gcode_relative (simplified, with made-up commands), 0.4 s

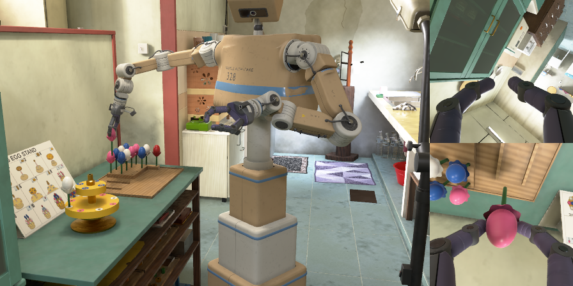R 359 -635 267, 21 -24 -95, 71 71 -2, 33, tips 0 -25 146, 0 25 146. L 518 327 467, 99 4 -14, -10 85 -52, 16, tips 0 16 146, 0 -16 147. Base. Camera 1276 1270 691, -62 -75 -23, -77 63 -1

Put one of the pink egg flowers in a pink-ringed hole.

T1 G91 G1 X0.0 Y0.3 Z0.2 A0.0 B0.0 C0.0 S18.7
T2 G91 G1 X0.0 Y0.4 Z-0.1
M100 (base) 5.7 -10.6 13.2
